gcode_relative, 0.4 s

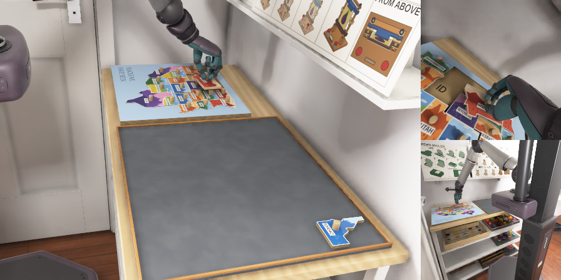R 656 216 61, 6 -1 -100, 99 -12 6, 3, tips 14 37 124, 24 57 125, 6 54 125, -10 43 56, -22 42 51. Base. Camera 165 -880 511, 37 79 -49, 92 -39 6

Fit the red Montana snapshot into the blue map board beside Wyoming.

G91 G1 X27.6 Y33.3 Z-5.1 A-0.2 B0.2 C-3.6 S0.0
